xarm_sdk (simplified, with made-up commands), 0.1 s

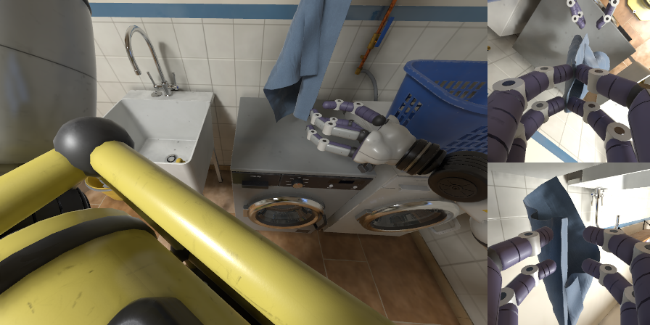R 654 78 1065, 30 95 -12, -95 30 0, 44, tips 29 -35 235, 29 35 234, -29 35 234, -29 -35 234. L 692 160 1466, 21 0 -98, -93 31 -20, 0, tips 30 20 233, 29 -5 233, -29 -17 234, -29 8 234. Camera 135 42 1394, 52 34 -78, 55 -84 0
right.set_servo_cartesian([654.5, 78.1, 1064.7, -179.7, 83.1, -107.2])
right.set_gripper_position(187)
right.move_thumb(29.5, -35.4, 234.6)
right.move_index(29.5, 34.6, 234.3)
right.move_middle(-29.5, 34.6, 234.3)
right.move_ring(-29.5, -34.6, 234.3)
left.set_servo_cartesian([692.1, 159.9, 1465.8, -168.5, 3.5, -107.5])
left.set_gripper_position(0)
left.move_thumb(29.9, 19.6, 232.8)
left.move_index(29.5, -5.2, 232.7)
left.move_middle(-29.5, -16.8, 233.6)
left.move_ring(-29.5, 8.3, 233.8)

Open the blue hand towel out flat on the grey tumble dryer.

right.set_servo_cartesian([663.4, 102.9, 1062.8, -178.5, 83.4, -106.5])
right.set_gripper_position(192)
right.move_thumb(29.5, -35.8, 234.7)
right.move_index(29.5, 35.5, 234.5)
right.move_middle(-29.5, 35.5, 234.5)
right.move_ring(-29.5, -35.5, 234.5)
left.set_servo_cartesian([692.1, 159.9, 1466.0, -168.4, 3.5, -107.5])
left.move_thumb(29.4, -1.2, 223.2)
left.move_index(29.5, 25.6, 214.9)
left.move_middle(-29.5, 18.0, 216.7)
left.move_ring(-29.5, -27.1, 214.1)
